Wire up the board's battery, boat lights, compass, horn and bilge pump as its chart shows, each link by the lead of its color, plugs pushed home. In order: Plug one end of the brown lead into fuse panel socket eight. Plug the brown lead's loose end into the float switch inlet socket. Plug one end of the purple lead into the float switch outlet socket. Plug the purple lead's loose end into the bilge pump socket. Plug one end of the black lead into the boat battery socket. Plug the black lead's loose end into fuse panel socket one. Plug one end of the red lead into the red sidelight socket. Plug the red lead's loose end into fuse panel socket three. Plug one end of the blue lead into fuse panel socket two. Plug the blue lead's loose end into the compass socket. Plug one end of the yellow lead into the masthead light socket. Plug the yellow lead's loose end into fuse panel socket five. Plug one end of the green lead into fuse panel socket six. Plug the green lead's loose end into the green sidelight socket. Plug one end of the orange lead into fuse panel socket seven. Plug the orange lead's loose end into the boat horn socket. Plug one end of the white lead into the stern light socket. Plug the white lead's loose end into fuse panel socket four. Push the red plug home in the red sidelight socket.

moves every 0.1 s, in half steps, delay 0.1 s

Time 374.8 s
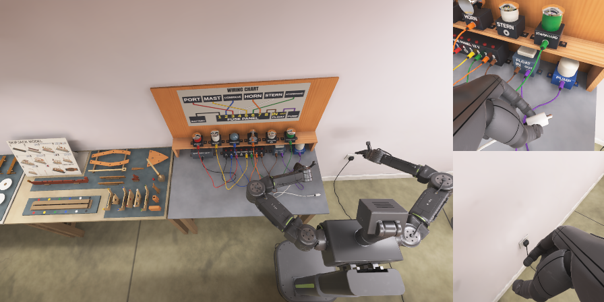C560 R689835440452577542587534536012t512522605i513557605m506537562r492533555l482533550e732768356 L597830416558578522567468433004t513473604i513451605m505462553r492464547l481465543e519784360

Re498502503 L376480606477432467500e486490488
L369512596481428465500
L367538585482426463500
L368562573486426461500
L374576568489428463500
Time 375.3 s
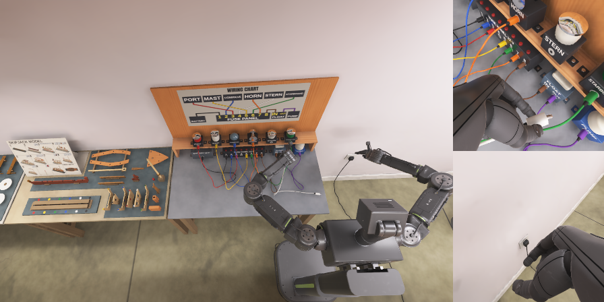C560 R689835440452577542587534536012t512522605i513557605m506537562r492533555l482533550e732768356 L573829437562569539579443475004t513473604i513451605m505462553r492464547l481465543e516781357

L396572574494442471500
L426556580497458480500
L457534578498476489500
L482518568
L493506544
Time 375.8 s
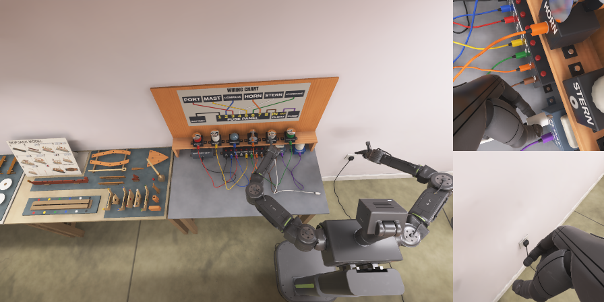C560 R688835440452577542587534536012t512522605i513557605m506537562r492533555l482533550e732768356 L556840453558560555571429503004t513473604i513451605m505462553r492464547l481465543e519788359

hold
hold
Lt502492498i501507498
L501500498502500501500t501496499i500504499r500500501l501500501
Lm500501501r500501502l501500502
